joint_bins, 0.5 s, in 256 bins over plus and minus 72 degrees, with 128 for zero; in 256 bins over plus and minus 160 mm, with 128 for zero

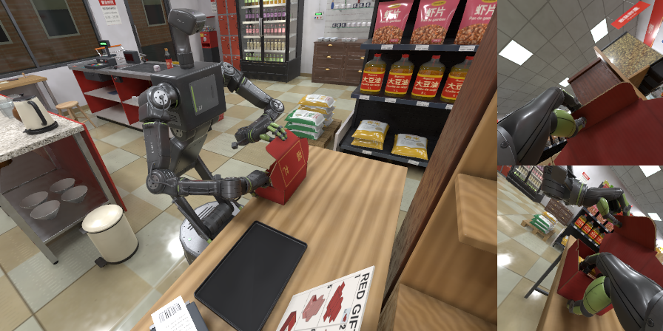R joints 23 30 -21 87 94 -75 -73, 450 -118 846, 5 43 -90, 5 90 44, 58, tips 15 10 124, 24 83 125, 6 83 126, -11 40 66, -21 39 59. L joints 51 23 -97 114 -63 -95 95, 479 15 1016, 96 -3 -27, -27 -2 -96, 0, tips 15 -45 123, 24 -57 127, 7 -58 125, -10 -40 63, -21 -39 57. Torso joints 435. Base. Camera 868 -758 1477, -49 67 -56, 83 56 -7

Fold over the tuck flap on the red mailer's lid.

128 128 128 128 128 128 128 154 128 128 128 128 128 128 128 128 128 128 128 129 128 128 128 126 127 125 119 118 127 135 0 127 129 128 128 128 128 128 129 127 128 128 125 128 128 126 128 128 128 128
